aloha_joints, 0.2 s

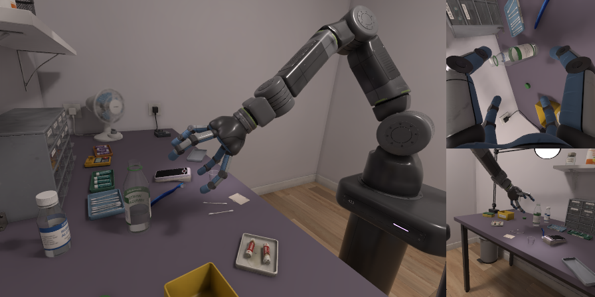R joints -104 -33 -111 119 72 -25 137, 596 -176 175, 73 -23 -64, -19 83 -52, 128, tips 0 -72 146, 72 0 147, 0 72 147, -71 0 147. Camera 765 281 375, -47 -83 -31, -88 48 5
[-1.824, -0.568, -1.940, 2.072, 1.258, -0.440, 2.389, 0.85, 0.000, -0.072, 0.146, 0.072, 0.000, 0.147, 0.000, 0.072, 0.147, -0.071, 0.000, 0.147]

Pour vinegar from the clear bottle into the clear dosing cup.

[-1.823, -0.589, -1.945, 2.075, 1.148, -0.451, 2.437, 0.86, 0.000, -0.072, 0.146, 0.072, 0.000, 0.147, 0.000, 0.072, 0.146, -0.072, 0.000, 0.147]
